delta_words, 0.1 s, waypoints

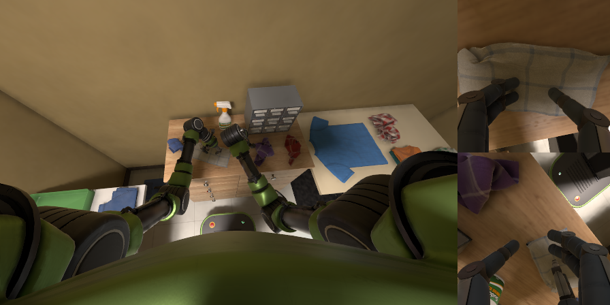R 55 728 393, 1 100 0, -54 0 -84, 41, tips 0 -30 146, 12 28 147, -12 28 146. L -102 818 424, 0 100 -1, 96 0 -28, 42, tips 0 30 146, 12 -29 146, -12 -29 146. Base. Camera 1015, 0 89 46, 100 0 0

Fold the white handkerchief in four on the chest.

R away 1 open 1t500500500i500500500m500501500 L left 1 down 14 away 2 cw 1 open 1t500500500i500500500m500500500 B500500500
